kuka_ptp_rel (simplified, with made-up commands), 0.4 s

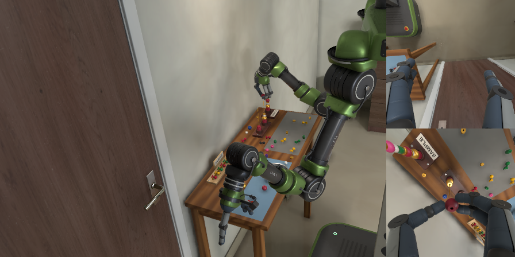R joints 1 21 109 -19 -94 -157, 600 -261 990, -1 0 -100, -86 51 1, 16, tips 0 -17 129, 12 16 131, -12 16 131. L joints 60 22 118 -14 -102 -165, 303 661 1036, 0 0 -100, 13 99 0, 126, tips 0 75 145, 12 -74 147, -12 -74 147. Torso joints 615. Base. Camera -116 1335 1880, 52 -68 -51, -83 -53 -15

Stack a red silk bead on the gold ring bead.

R: PTP_REL {A1 0.27, A2 -0.92, A3 -1.22, A4 0.18, A5 2.10, A6 0.47}
R: GRIP(0.7)
